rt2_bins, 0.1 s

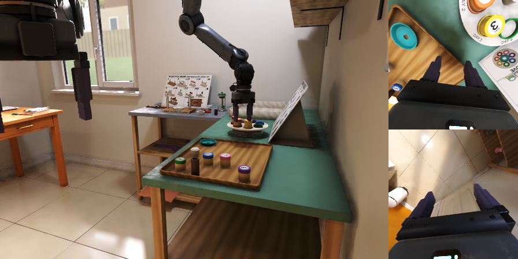R 443 -400 307, 0 0 -100, 0 100 0, 94. L 109 439 120, 0 0 -100, 47 88 0, 54. Base. Camera 834 -465 374, -74 62 -26, 65 76 -2

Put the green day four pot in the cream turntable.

0 128 128 128 128 128 128 0 133 110 126 128 129 119 107 128 128 128
